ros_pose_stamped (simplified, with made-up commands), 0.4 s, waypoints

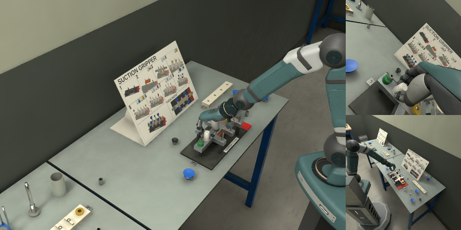R 380 -337 923, 0 0 -100, 67 -75 0, 15, tips 15 31 124, 24 60 125, 6 60 125. Base. Camera 898 680 1906, -27 -74 -62, -95 31 5
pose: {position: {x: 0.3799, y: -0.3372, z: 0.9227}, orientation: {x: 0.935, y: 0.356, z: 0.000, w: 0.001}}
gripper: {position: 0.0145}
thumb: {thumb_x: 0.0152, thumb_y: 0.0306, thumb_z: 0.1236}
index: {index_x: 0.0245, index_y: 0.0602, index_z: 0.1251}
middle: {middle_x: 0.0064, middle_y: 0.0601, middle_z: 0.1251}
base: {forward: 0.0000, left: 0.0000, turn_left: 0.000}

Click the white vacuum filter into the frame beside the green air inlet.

pose: {position: {x: 0.3798, y: -0.3373, z: 0.9155}, orientation: {x: 0.935, y: 0.356, z: 0.000, w: 0.001}}
gripper: {position: 0.0006}
thumb: {thumb_x: 0.0182, thumb_y: 0.0666, thumb_z: 0.1066}
index: {index_x: 0.0205, index_y: 0.0433, index_z: 0.1181}
middle: {middle_x: 0.0054, middle_y: 0.0401, middle_z: 0.1141}
